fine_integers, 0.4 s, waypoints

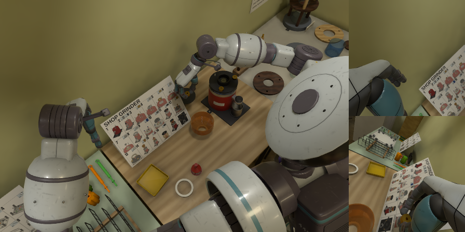R 661 45 244, 0 0 -100, 1 100 0, 14, tips 21 38 153, 33 72 155, 9 72 154. L 517 480 509, 0 0 -100, -100 0 0, 119, tips 21 14 152, 30 -130 154, 6 -130 154. Base. Camera -4 361 1208, 51 -18 -85, -45 -89 -9
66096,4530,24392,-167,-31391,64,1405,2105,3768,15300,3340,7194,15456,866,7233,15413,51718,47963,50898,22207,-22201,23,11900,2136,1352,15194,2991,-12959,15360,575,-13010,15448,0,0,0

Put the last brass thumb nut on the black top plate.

72658,-8514,25343,140,-31374,145,0,2338,5593,14768,3183,6330,15157,876,6477,15050,51726,47963,50919,22208,-22199,6,11900,2136,1350,15194,2992,-12958,15360,575,-13009,15449,4,9,1
